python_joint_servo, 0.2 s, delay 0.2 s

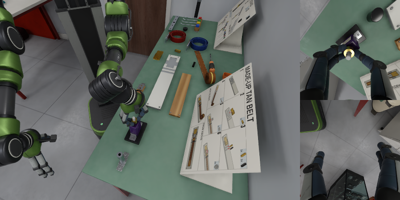R joints 2 47 29 -2 -116 -2, 635 -246 906, 0 0 -100, 100 0 0, 126, tips 0 -75 146, 12 74 147, -12 74 147. L joints -17 33 65 -37 -110 -76, 636 113 970, 1 -4 -100, -11 99 -4, 16, tips 0 17 145, 12 -17 146, -12 -16 146. Torso joints 736. Base. Camera 957 72 1507, -58 20 -79, 33 94 -1
right.servo_j([0.039, 0.821, 0.507, -0.028, -2.024, -0.043])
right.gripper.move(0.126)
right.move_thumb(0.000, -0.075, 0.146)
right.move_index(0.012, 0.074, 0.147)
right.move_middle(-0.012, 0.074, 0.147)
left.servo_j([-0.294, 0.583, 1.133, -0.646, -1.924, -1.332])
left.gripper.move(0.016)
left.move_thumb(0.000, 0.017, 0.145)
left.move_index(0.012, -0.017, 0.146)
left.move_middle(-0.012, -0.016, 0.146)
torso.move(0.736)
base.move(0.000, 0.000, 0.000)

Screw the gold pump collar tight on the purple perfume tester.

right.servo_j([0.040, 0.822, 0.504, -0.028, -2.023, -0.043])
left.servo_j([-0.289, 0.431, 1.380, -0.571, -1.483, -2.100])
left.gripper.move(0.001)
left.move_thumb(0.000, 0.004, 0.139)
left.move_index(0.012, -0.006, 0.142)
left.move_middle(-0.012, -0.006, 0.143)
